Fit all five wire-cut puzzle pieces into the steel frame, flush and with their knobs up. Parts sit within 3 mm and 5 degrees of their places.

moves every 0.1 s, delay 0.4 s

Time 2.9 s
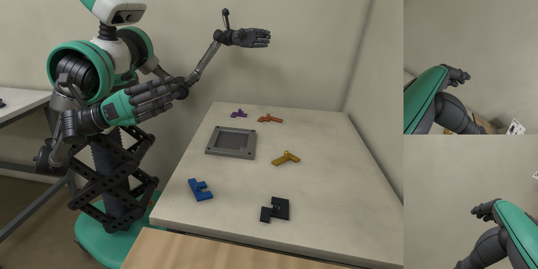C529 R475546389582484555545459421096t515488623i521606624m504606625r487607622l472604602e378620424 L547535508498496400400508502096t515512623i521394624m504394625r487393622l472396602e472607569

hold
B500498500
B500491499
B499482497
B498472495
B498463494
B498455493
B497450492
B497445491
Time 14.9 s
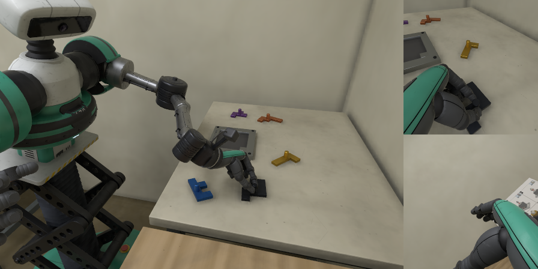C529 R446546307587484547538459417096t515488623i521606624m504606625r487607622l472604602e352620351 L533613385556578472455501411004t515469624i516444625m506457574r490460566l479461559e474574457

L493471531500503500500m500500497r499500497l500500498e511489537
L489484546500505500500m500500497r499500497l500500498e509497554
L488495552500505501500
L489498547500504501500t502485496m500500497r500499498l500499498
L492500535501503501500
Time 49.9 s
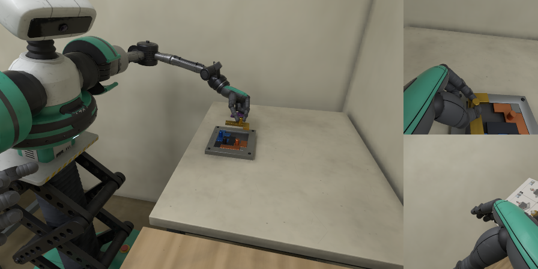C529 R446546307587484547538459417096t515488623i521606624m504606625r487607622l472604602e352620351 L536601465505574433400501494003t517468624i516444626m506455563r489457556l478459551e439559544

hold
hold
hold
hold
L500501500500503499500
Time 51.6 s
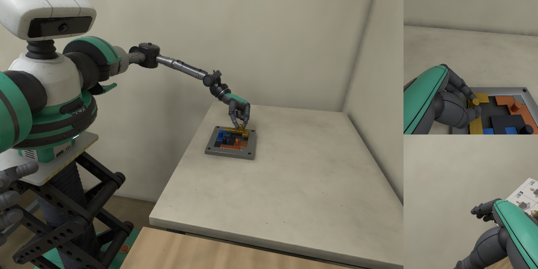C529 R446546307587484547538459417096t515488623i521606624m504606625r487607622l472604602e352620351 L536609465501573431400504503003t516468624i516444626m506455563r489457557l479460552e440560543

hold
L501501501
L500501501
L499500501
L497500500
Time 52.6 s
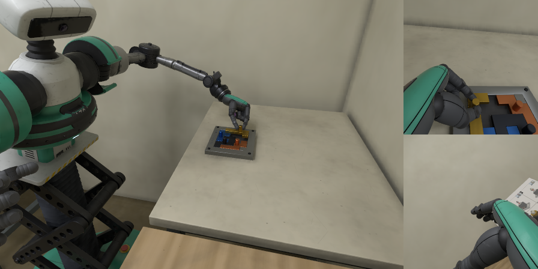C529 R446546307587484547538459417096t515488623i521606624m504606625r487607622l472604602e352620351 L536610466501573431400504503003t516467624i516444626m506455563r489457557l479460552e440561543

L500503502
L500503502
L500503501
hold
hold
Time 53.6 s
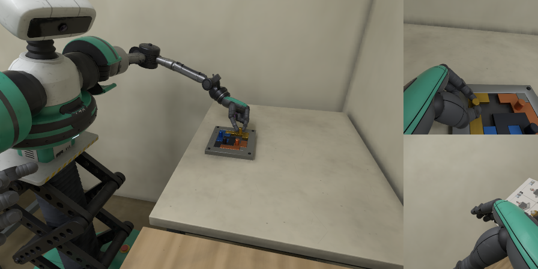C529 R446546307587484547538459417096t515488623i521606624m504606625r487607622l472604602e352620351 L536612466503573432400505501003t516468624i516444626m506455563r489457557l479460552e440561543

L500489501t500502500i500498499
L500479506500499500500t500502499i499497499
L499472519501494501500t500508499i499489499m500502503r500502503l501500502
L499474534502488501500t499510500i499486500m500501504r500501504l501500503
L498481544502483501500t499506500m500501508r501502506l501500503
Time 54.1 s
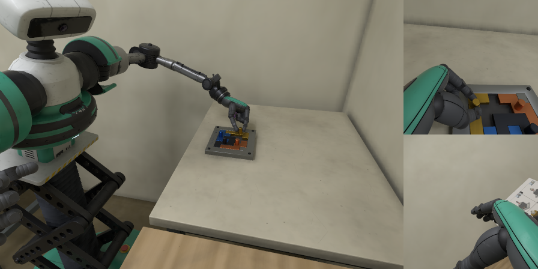C529 R446546307587484547538459417096t515488623i521606624m504606625r487607622l472604602e352620351 L536611466503573432400505501006t516470625i516443626m506455563r489457557l478460553e440561543

L498491548501481501500t499501500i500495500r500500504l500500503
L499498549501480502500i500499500m500500503r500500503
L499502550502480502500m500500502r500500502l500500502
L499505550502480502500m500500502r500500502
L499507549502481502500m500500502l501500501
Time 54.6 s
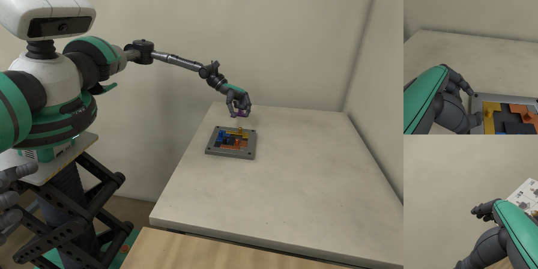C529 R446546307587484547538459417096t515488623i521606624m504606625r487607622l472604602e352620351 L536600480514574435402504483022t515479624i515428625m507457570r490459562l478460556e430556548

L499508545501482502500m500500502r500501501e488499503
L500507541501483502500r500501501l501501501e490500502
L500505532501487501500e494501501
L500505522501491501500
L500503512
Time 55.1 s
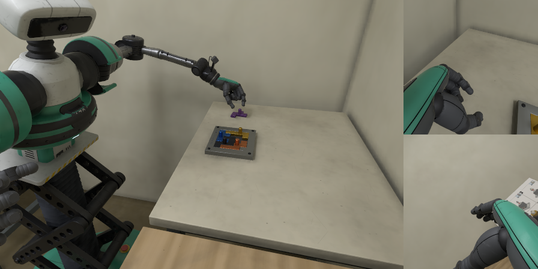C529 R446546307587484547538459417096t515488623i521606624m504606625r487607622l472604602e352620351 L537602505532577444413502451021t515478624i515428625m507457573r490459565l478460558e421553550

L500500504500498500500
hold
hold
hold
L505504496501500500500t500496500i500505500
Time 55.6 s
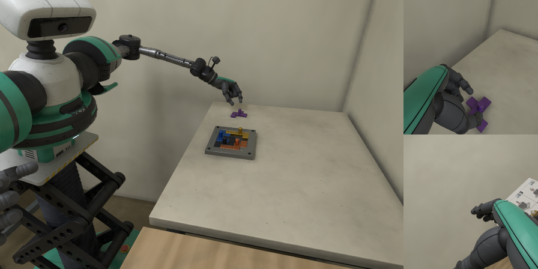C529 R446546307587484547538459417096t515488623i521606624m504606625r487607622l472604602e352620351 L537605517540578451422501437021t515478624i515428625m507457574r490460566l479461559e419553551

L510509493
L511515492501499501500t500496500i500505500
L508518494t500497500i500505500
L504516496t500497500i500505500
L502512498t500497500i500505500
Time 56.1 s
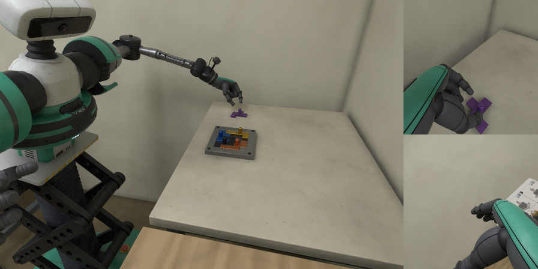C529 R446545307587484547538459417096t515488623i521606624m504606625r487607622l472604602e352620351 L539606516540578452422501437016t515475624i515431625m507457574r490460566l479461559e421554550

Lt500497500i501505500
L500502500t500496500i501505500
Li501505500
Lt500496500i500505500
Lt500496500i500502500
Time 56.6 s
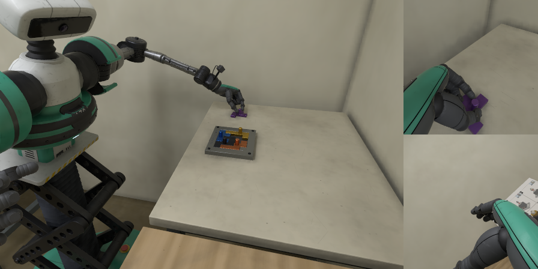C529 R446546307587484547538459417096t515488623i521606624m504606625r487607622l472604602e352620351 L541613514540578453423501436008t515471624i515438626m507457574r490460566l479461559e425555549

Lt500496499i501506498m500500499
Lt501490497i502511496m500500497r500500497l500500498
Lt501485495i503516493
L500499500i502515494m500500497r500500497l501500497
L500496500t501484495i502516494m500500497r500500497
L500490500m500500497l501499498
L500482499m500500497r500500497l500500498
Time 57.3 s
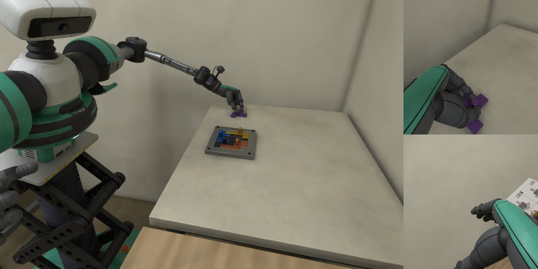C529 R446546307587484547538459417096t515488623i521606624m504606625r487607622l472604602e352620351 L541613514540578453423501436002t515467624i517444625m507457572r490460564l479461558e425555549

L500471496500503500500
L499464492500506500500m500500497r500499497l500500498
L498471484500512500500
L498485477500517500500m500500497r500499498l500499498
L499495472500520500500
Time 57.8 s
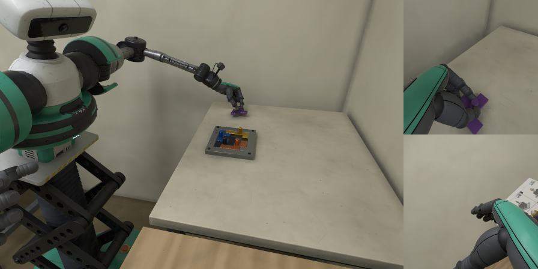C529 R446546307587484547538459417096t515488623i521606624m504606625r487607622l472604602e352620351 L541607514540578452422501437002t515467624i516444625m507457568r490460560l479461554e424555550

L499498472500520500500
L498499471500520500500m500499498r500499499l500499499
L497499472500520500500
L497499471500520500500
L498499472500520500500t503484495i503515494r499499499l500499499
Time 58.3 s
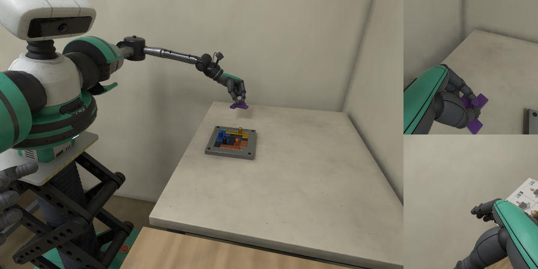C529 R446546307587484547538459417096t515488623i521606624m504606625r487607622l472604602e352620351 L540599502525579444408501461002t515467624i516444625m507456564r490459557l478460552e426554549

L498499471501520500500
L498498471501520500500
L498499471501520500500
L498499471500520500500
L498499471500520500500e522503489
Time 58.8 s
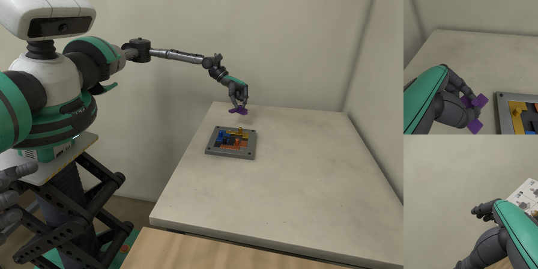C529 R446546307587484547538459417096t515488623i521606624m504606625r487607622l472604602e352620351 L538599488504579439400501494003t515467624i517444626m507455562r490457556l478458551e433556547

L498498470500520500500
L498498470500520500500
L497500470500520500500
L498500470500520500500
L498499471501520500500
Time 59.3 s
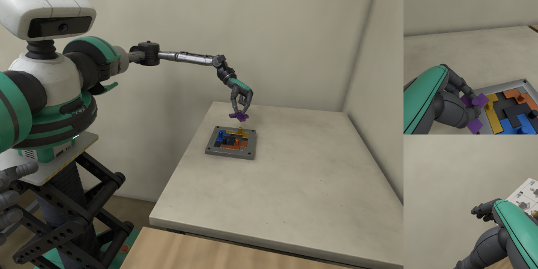C529 R446545308587484547538459417096t515488623i521606624m504606625r487607622l472604602e352620351 L536599473483579442404501528003t515467624i517444626m507455562r490457556l478458550e444559542

L498500473501518500500
L498501476500515499500
L498504483500511499500
L499506489500507500500
L500505495
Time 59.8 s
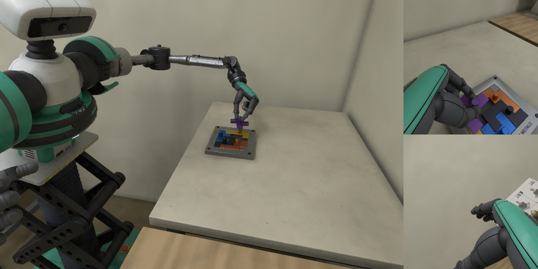C529 R446546307587484547538459417096t515488623i521606624m504606625r487607622l472604602e352620351 L534599459465580451419500559003t515467624i517444626m507455562r490457556l478458550e456562532

L500502499500501500500
hold
hold
hold
Lt503484494l501501502
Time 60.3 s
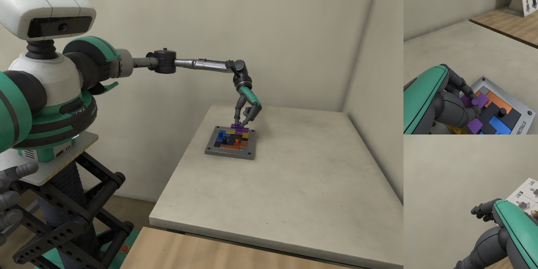C529 R446546307587484547538459417096t515488623i521606624m504606625r487607622l472604602e352620351 L534601454460580456427501568003t515467624i517444626m507455562r490457556l478458550e461564527

hold
hold
Lt503484495l501501501
hold
Ll501501501
hold
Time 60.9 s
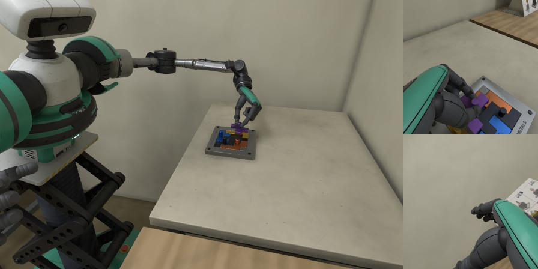C529 R446546307587484547538459417096t515488623i521606624m504606625r487607622l472604602e352620351 L534601454460580456426501568002t516467624i517444626m507455562r490457556l478459552e460564527

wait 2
L501505500501500501500
L501510500501499502500
L501515499501499502500e503501497
L501515500
L500512500
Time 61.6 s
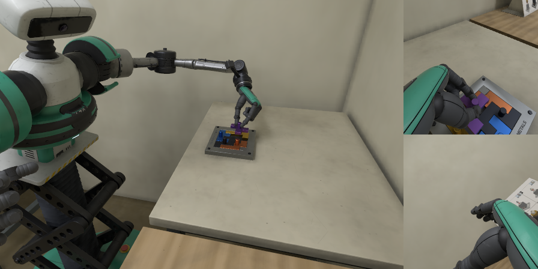C529 R446546307587484547538459417096t515488623i521606624m504606625r487607622l472604602e352620351 L534602454459580456426500568003t516467624i517444626m507455562r490457556l479460553e461564527

L500508500500500500500
hold
L500501500
hold
hold
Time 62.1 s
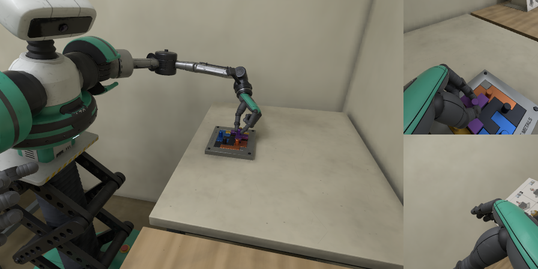C529 R446546307587484547538459417096t515488623i521606624m504606625r487607622l472604602e352620351 L534608454458580456426498567003t516467624i517444626m507455562r490457556l479460553e461565526

hold
L499501500
L499503500501500500500
L500503501
L501501501
L500500501
L498500500
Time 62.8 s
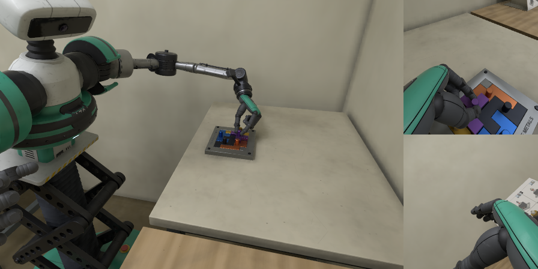C529 R446546307587484547538459417096t515488623i521606624m504606625r487607622l472604602e352620351 L534609454458580457426498567003t516467624i517444626m507455562r490457556l479460553e461565526

L498500499
L499500498
L500500498
L501500499
L501501500
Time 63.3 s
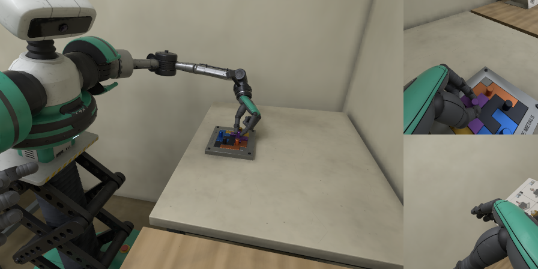C529 R446546307587484547538459417096t515488623i521606624m504606625r487607622l472604602e352620351 L534610454458580457426497567003t516467624i517444626m507455562r490457556l479460553e461566526

L500503501
L500504501500499500500
L500504501
hold
hold
